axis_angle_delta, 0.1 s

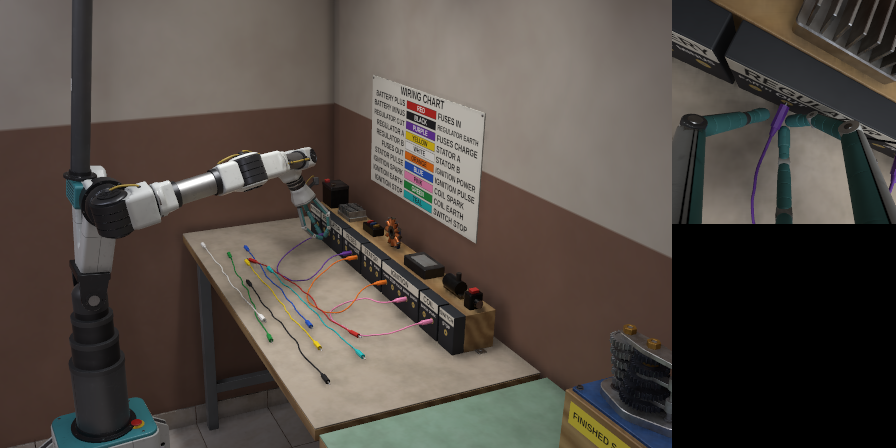R 799 57 52, 42 -6 -91, -15 -99 0, 16, tips 0 -27 199, 7 4 199, -7 4 199. Base. Camera -322 -2151 997, 44 83 -34, 88 -47 0

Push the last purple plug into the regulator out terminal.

position: -0.2 0.0 0.0; rotation: -0.02 0.65 -0.76 2.3; gripper: 1.6; thumb: 0.0 0.1 0.0; index: -0.1 0.0 0.0; middle: 0.0 0.0 0.0
base: 0.0 0.0 0.0
